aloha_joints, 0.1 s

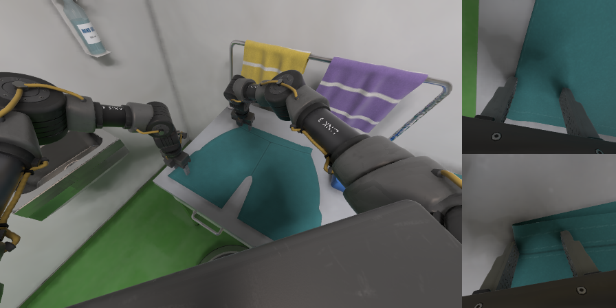R joints 88 4 -127 39 -62 7 -3, 728 -259 820, 24 -24 -94, -71 -71 0, 56. L joints 97 7 -124 88 -57 8 -54, 536 97 817, 0 0 -100, -71 -70 0, 56. Torso joints 709. Base. Head -15 52. Camera 123 -19 1398, 59 -16 -79, -26 -97 0
[1.693, 0.120, -2.169, 1.537, -0.992, 0.138, -0.942, 0.51, 1.541, 0.078, -2.223, 0.683, -1.077, 0.120, -0.050, 0.51, 0.709, 0.000, 0.000, 0.000, -0.261, 0.908]

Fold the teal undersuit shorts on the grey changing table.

[1.690, 0.120, -2.170, 1.534, -0.990, 0.137, -0.943, 0.51, 1.536, 0.074, -2.226, 0.670, -1.074, 0.126, -0.054, 0.51, 0.709, 0.000, 0.000, 0.000, -0.261, 0.908]
